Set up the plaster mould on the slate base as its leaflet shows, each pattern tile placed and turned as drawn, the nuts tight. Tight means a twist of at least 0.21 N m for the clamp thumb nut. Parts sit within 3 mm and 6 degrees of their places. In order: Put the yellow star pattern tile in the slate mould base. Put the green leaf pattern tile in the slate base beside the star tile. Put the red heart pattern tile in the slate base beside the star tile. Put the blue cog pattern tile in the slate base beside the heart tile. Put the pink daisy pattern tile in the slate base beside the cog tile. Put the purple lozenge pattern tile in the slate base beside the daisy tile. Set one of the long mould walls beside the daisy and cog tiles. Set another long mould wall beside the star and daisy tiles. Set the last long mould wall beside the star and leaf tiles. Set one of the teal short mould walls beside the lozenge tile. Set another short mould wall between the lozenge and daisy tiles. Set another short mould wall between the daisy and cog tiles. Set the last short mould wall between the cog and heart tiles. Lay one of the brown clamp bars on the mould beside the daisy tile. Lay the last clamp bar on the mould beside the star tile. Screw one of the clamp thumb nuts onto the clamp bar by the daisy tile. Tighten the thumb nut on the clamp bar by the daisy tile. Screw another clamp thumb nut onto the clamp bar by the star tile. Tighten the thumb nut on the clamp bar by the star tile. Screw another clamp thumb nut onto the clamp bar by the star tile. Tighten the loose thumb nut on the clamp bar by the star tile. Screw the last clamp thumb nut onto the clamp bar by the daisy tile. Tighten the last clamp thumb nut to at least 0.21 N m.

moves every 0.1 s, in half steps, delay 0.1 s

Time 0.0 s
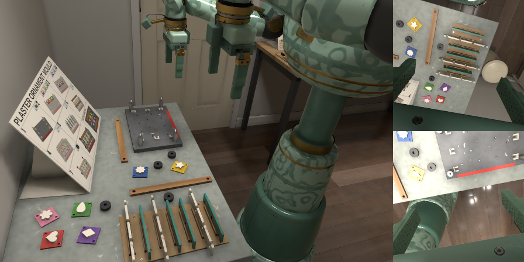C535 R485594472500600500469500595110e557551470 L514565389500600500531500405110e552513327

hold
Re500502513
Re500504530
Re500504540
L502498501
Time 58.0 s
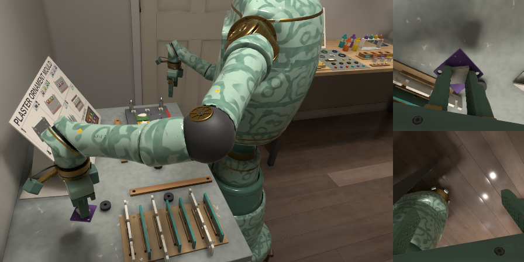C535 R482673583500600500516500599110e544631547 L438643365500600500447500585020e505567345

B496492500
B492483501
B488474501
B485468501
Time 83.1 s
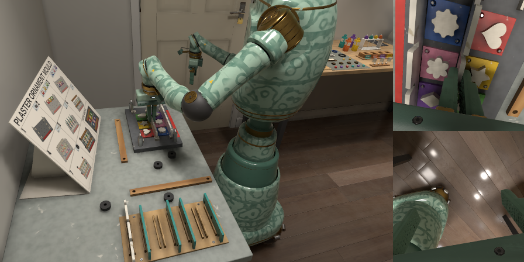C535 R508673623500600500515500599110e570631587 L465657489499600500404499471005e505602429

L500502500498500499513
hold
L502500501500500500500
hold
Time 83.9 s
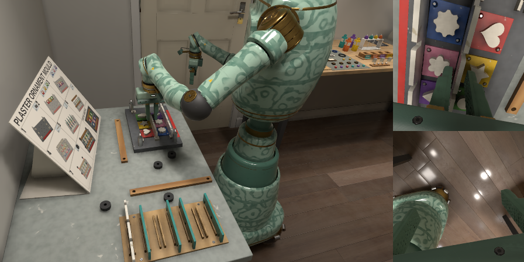C535 R508673623500600500515500599110e570631587 L465654489500600500404500471018e505601428

L499438432
L500460402e528470423
L500484384
L500496382
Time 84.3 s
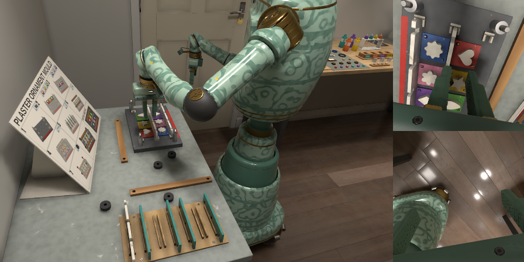C535 R508673623500600500515500599110e570631587 L465644472499600500404499471021e507594416

L500498379
L500498382
L498500380
L500500379
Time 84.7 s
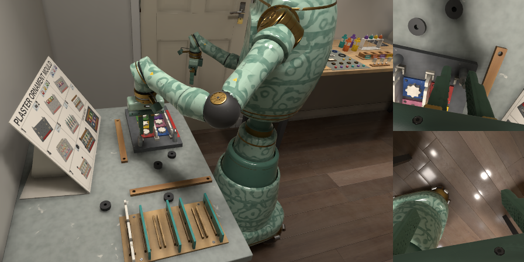C535 R508673623500600500515500599110e570631587 L465643446500600500404500471021e518587400

L501500380
L500498382
L498498380
L498498380500500500500
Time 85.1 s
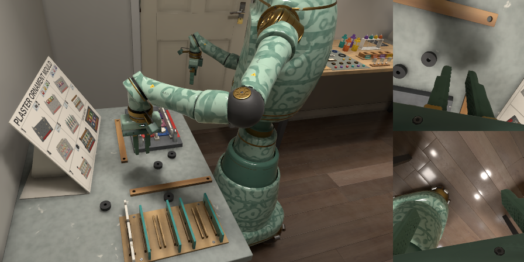C535 R508673623500600500515500599110e570631587 L465643420500600500404500471021e529578390

L500500382
L500500379
L498498380
L500498382
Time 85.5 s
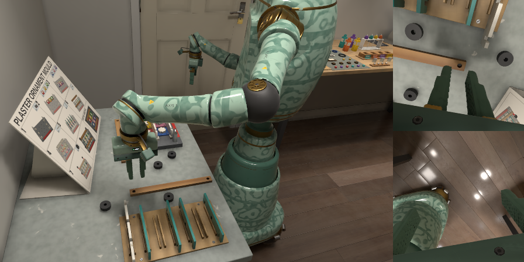C535 R508673623500600500515500599110e570631587 L465643394500600500404500471021e534571385

L500504384
L498514390
L498528408
L499544439
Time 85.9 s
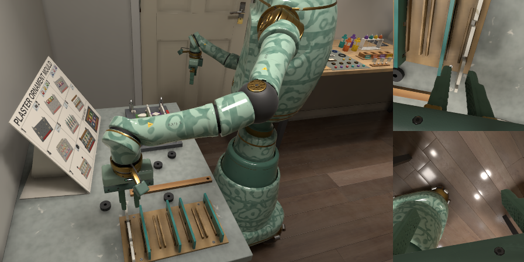C535 R508673623500600500515500599110e570631587 L465645369500600501404500471021e534572385

L500546470497502500500
L500534490
L498520499
hold
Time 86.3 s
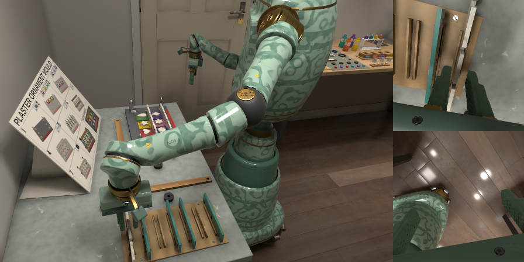C535 R508673623500600500515500599110e570631587 L465654363500600501404500472021e530578389

hold
hold
L502500501
L502504501
L502510501500498500500
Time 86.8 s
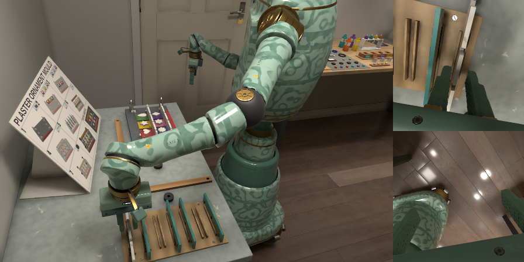C535 R508673623500600500515500599110e570631587 L465654363500600500404500472021e529579389

L502518501
L500526500
L500524500
L502516501
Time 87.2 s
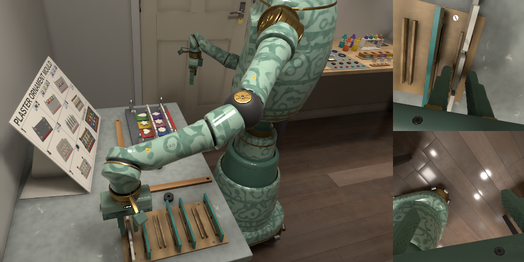C535 R508673623500600500515500599110e570631587 L465658363500600500404500471021e528581391

L501508498
L500502500
L500500500500500500479
hold
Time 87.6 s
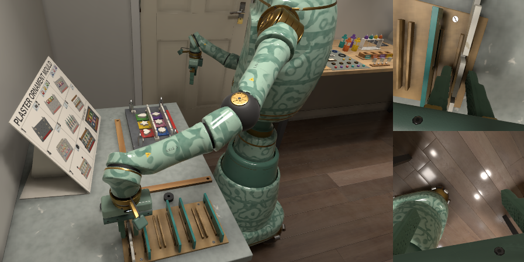C535 R508673623500600500515500599110e570631587 L465661363500600500404500471021e527582392

hold
hold
L499490502
L502474501
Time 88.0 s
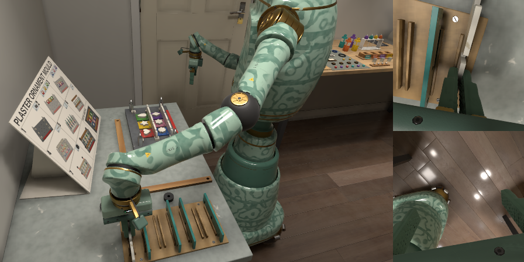C535 R508673623500600500515500599110e570631587 L465661363500600500404500471005e527583392

L500448503
L501418506
L499396514
L498388529
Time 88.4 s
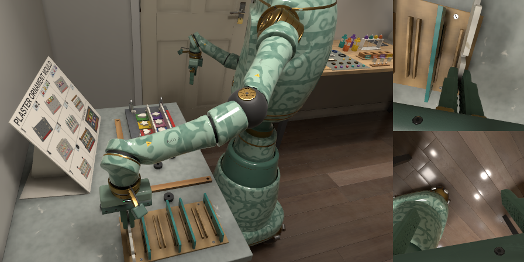C535 R508673623500600500515500599110e570631587 L465650363500600499404500471005e531576388

L497398550
L494420576
L490448598
L489476613
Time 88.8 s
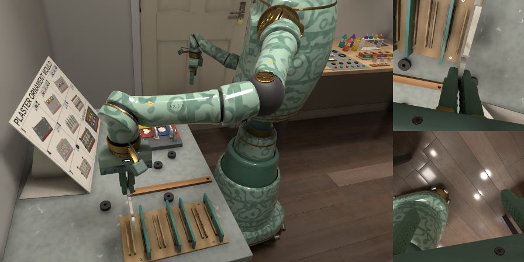C535 R508673623500600500515500599110e570631587 L464629374500600499404499471005e536566383

L488494617
L487500619
L486500623
L488500621
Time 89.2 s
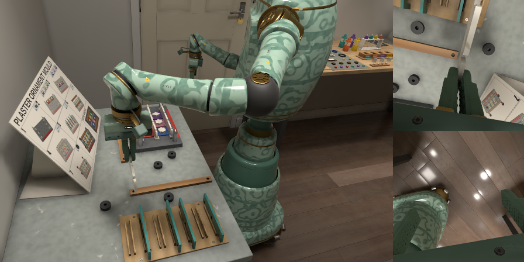C535 R508673623500600500515500599110e570631587 L461626398500600499404500471005e532568385

L489498620
L489498620
L489500620
L487500619
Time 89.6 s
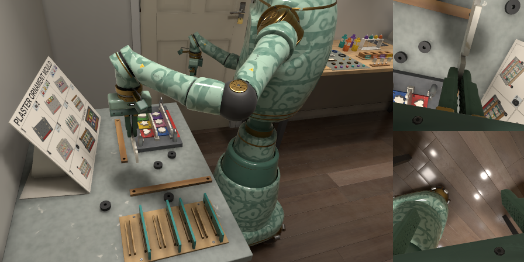C535 R508673623500600500515500599110e570631587 L458626425500600500404500471005e522576392

L487498619
L488498617
L489500620
L488500617
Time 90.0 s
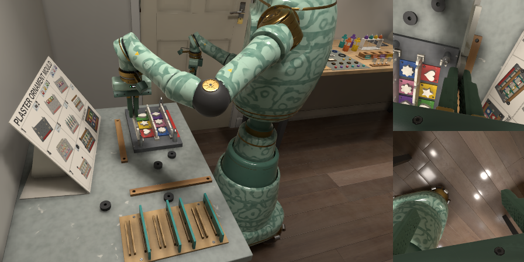C535 R508673623500600500515500599110e570631587 L455626451500600500404500471005e509581404

L488510614e451522581
L490530608e464534583
L492558590
L494584564
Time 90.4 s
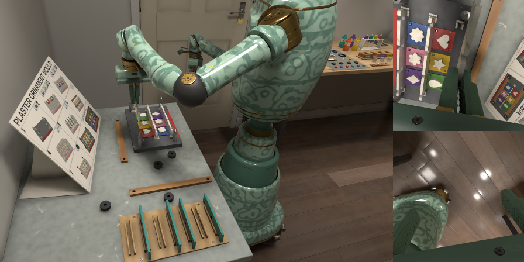C535 R508673623500600500515500599110e570631587 L452629475501600500404501471005e499586421

L499590534
L501582516
L500560503
L501542498
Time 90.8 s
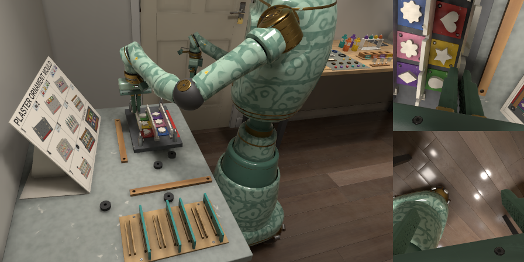C535 R508673623500600500515500599110e570631587 L451647485501600500404501471005e499595431

L500522497
L501508498
hold
hold
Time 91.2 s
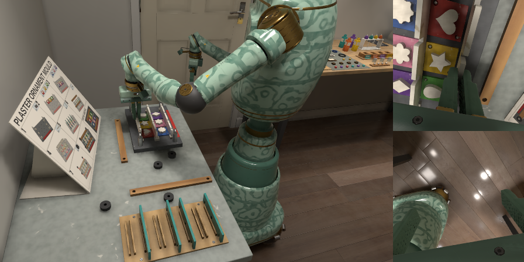C535 R508673623500600500515500599110e570631587 L451653485500600500404500471005e501598432

hold
L501500498
L501502498499498502500
L501504498499498504500
L501508498
L501508498
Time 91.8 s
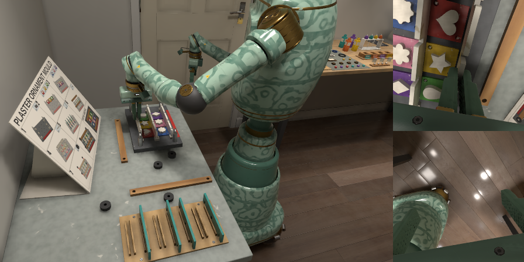C535 R508673623500600500515500599110e570631587 L451653485499600500405499470005e501599432

L503508500
L502508501
L500510500
L500510500
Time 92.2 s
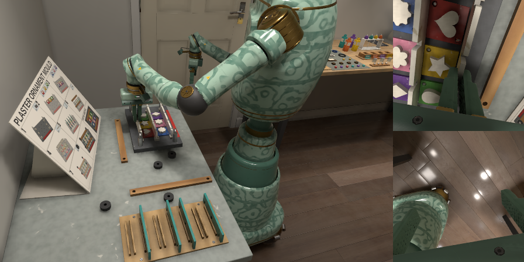C535 R508673623500600500515500599110e570631587 L451655485498600499405498470005e502599432

L500508500
L502506501
L502502501500500500500
hold
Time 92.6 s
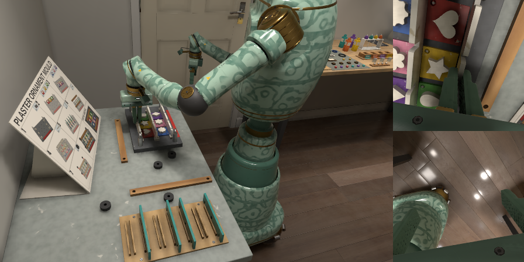C535 R508673623500600500515500599110e570631587 L451657485498600499405498470005e502600433

hold
L500500500
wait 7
L500500500500500500513
hold
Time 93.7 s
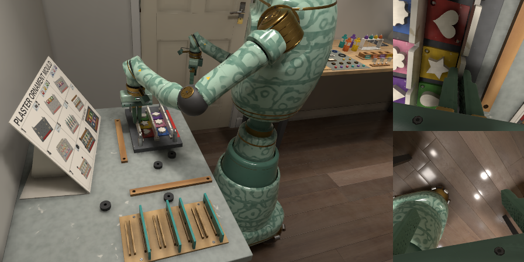C535 R508673623500600500515500599110e570631587 L451657485499600499405499470005e502600433

hold
hold
L501494498
L501482498
L504462495
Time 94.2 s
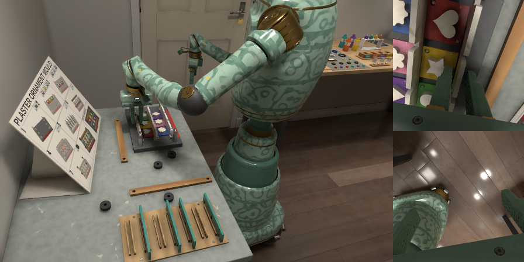C535 R508673623500600500515500599110e570631587 L451657485499600499405499470018e502600433

L511438479500500500503
L521424453
L534444420
L545470396
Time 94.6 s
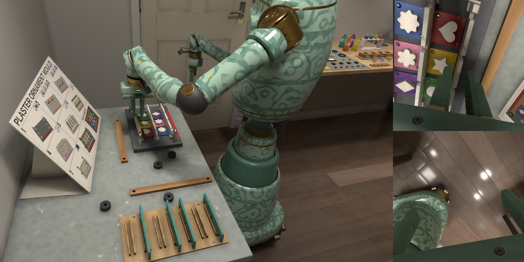C535 R508673623500600500515500599110e570631587 L454645480498600500405498470018e502595425

L551488388
L550496385500500497500
L552500383
L552500383
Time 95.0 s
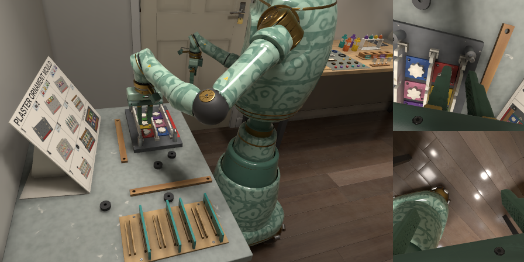C535 R508673623500600500515500599110e570631587 L464641457498600500405498470021e514588404

L550500385500502497500
L550500385
L551500388
L551498388
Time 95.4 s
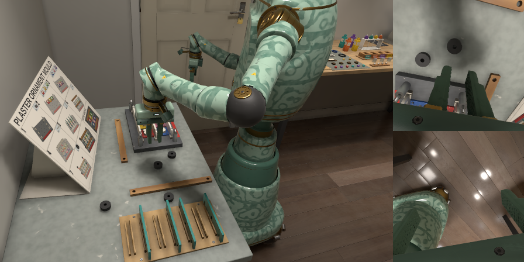C535 R508673623500600500515500599110e570631587 L475641432499600500404499471021e531575387

L549498386501500498500
L549498386
L549498386
L549498386
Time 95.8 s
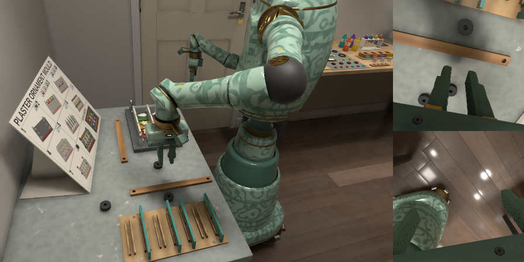C535 R508673623500600500515500599110e570631587 L486641408500600500404500471021e544553380

L549498386
L548502388
L547514392
L543528402
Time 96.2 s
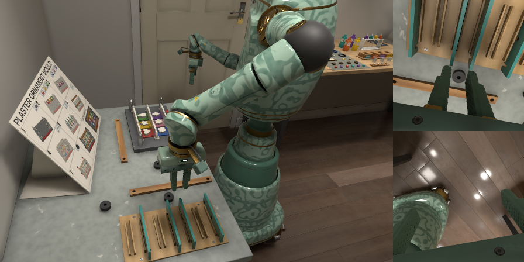C535 R508673623500600500515500599110e570631587 L496641383500600500404500471021e550538381

L529546432
L518556461
L508544486
L502528497
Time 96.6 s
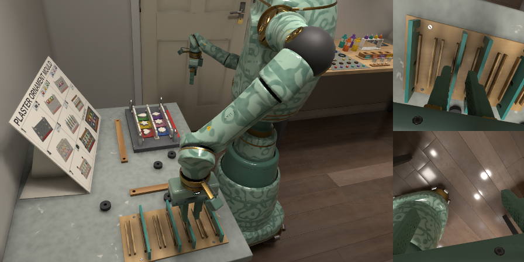C535 R508673623500600500515500599110e570631587 L503651367500600501404500471021e551542380

hold
L502502501
L500500503
hold
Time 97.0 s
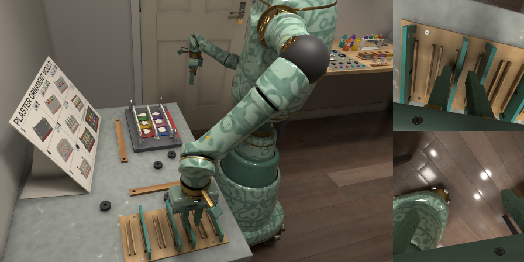C535 R508673623500600500515500599110e570631587 L504654367500600500404500471021e550545380

L500502500
L500508500
L500514500
L500522500
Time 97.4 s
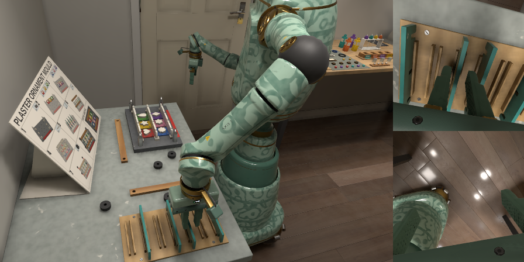C535 R508673623500600500515500599110e570631587 L504655367500600500404500471021e549545380

L500526500
L502520501
L502512501
hold
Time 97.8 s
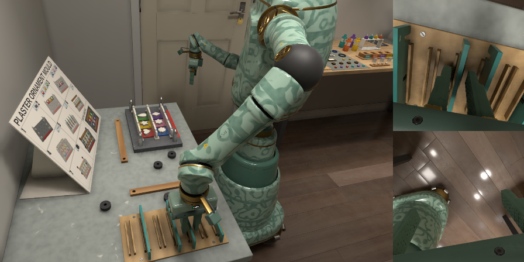C535 R508673623500600500515500599110e570631587 L503660367500600500404500471021e548549379

L500500500500500500479
hold
hold
hold
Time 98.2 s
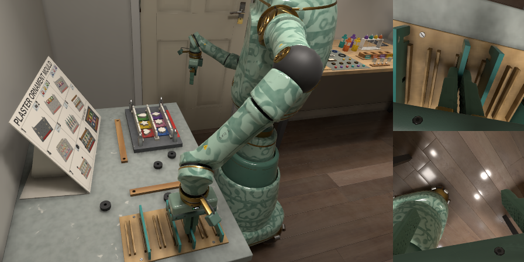C535 R508673623500600500515500599110e570631587 L503661367500600500404500471005e548550379

L500496500
L500482500
L500462503
L496432515500504500500
L488414531500510500500
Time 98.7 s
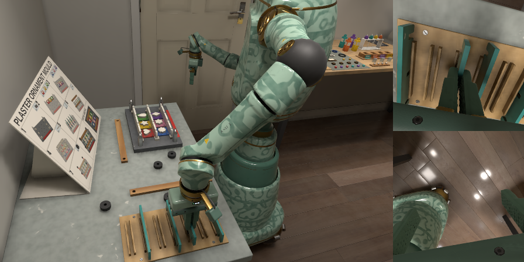C535 R508673623500600500515500599110e570631587 L503655367500600500404500472005e549547379

L478422561501520498500
L469446590501528498500
L463472605501534498500
L462490609502536501500
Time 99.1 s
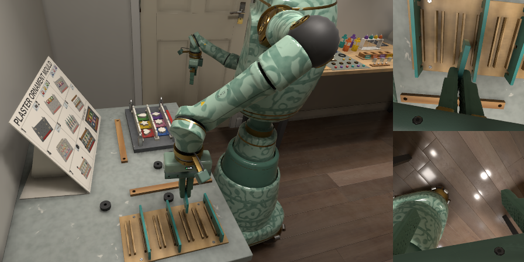C535 R508673623500600500515500599110e570631587 L498640382500600499401500488005e551536381

L459500612502538501500
L461500614500540500500
L461500611500538500500
L458500614502538501500
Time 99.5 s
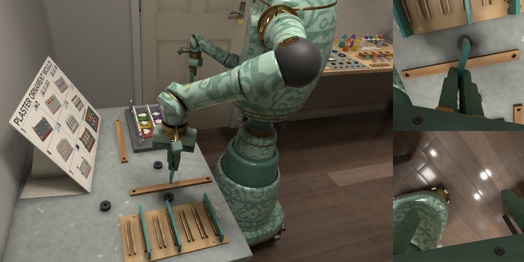C535 R508673623500600500515500599110e570631587 L489640406500600499401501517005e546546380

L458500614502538501500
L461500614500540500500e444612533
L461500614500540500500
L459500612500538500500
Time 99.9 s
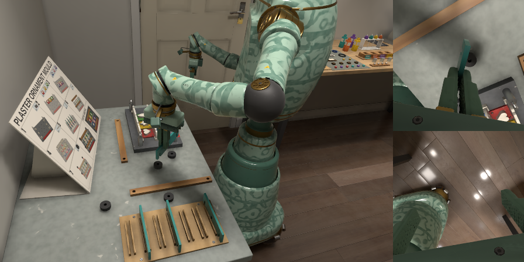C535 R508673623500600500515500599110e570631587 L480640431500600500411500545005e537570384

L461500611500538500500
L462500612502538501500
L462500612502538501500
L461498611500538500500
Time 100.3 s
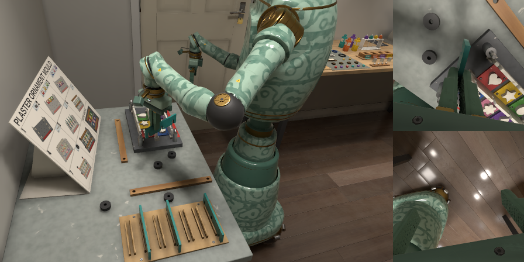C535 R508673623500600500515500599110e570631587 L471640455501600500427501568005e520587398

L461498611500538500500
L462500612502538501500
L462500612502538501500
L462500612502536501500
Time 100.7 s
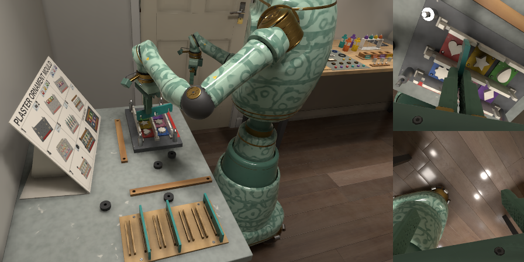C535 R508673623500600500515500599110e570631587 L462640480501600499450501586005e505594419

L462502609500530503500e466514607
L463508600502524504500
L472518579502514501500
L479528557502506501500
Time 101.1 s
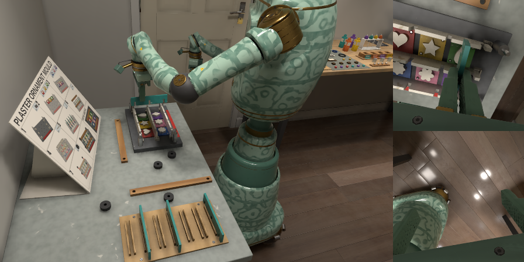C535 R508673623500600500515500599110e570631587 L454641502500600499469501595005e496596442

L490528530
L497524508
hold
hold
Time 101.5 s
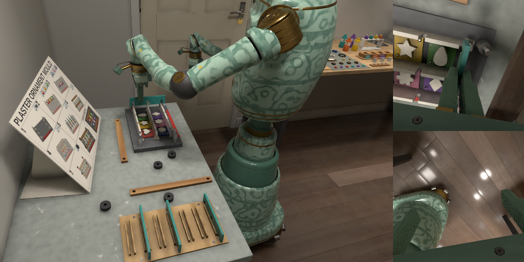C535 R508673623500600500515500599110e570631587 L452647508500600499471501596005e496597451

L501500498
hold
hold
L503502500
L503504500
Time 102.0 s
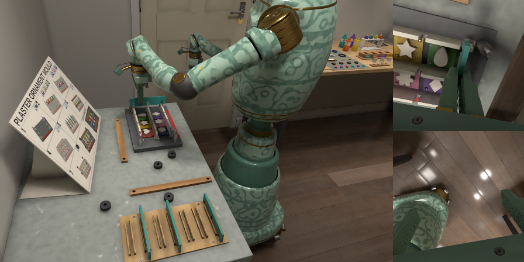C535 R508673623500600500515500599110e570631587 L452647508500600500471500596005e496598451

L503506500
L501508498
L500510500
L500510500
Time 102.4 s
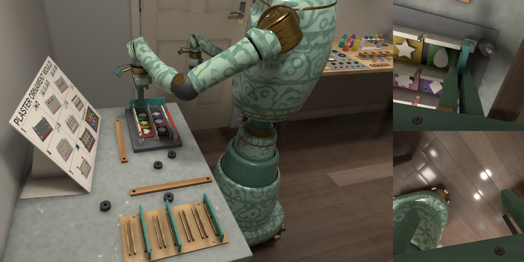C535 R508673623500600500515500599110e570631587 L452649508500600500471500596005e497598451

L502510501
L502510501
L501510498
L501508498
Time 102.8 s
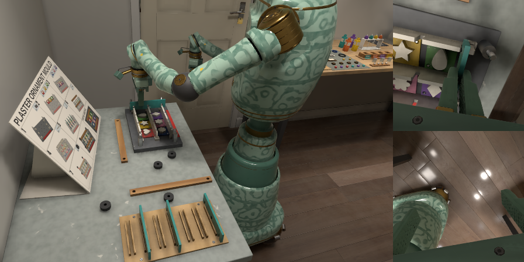C535 R508673623500600500515500599110e570631587 L452651508500600500471500596005e497599452

L500508500
L500510500
L500510500
L500508500
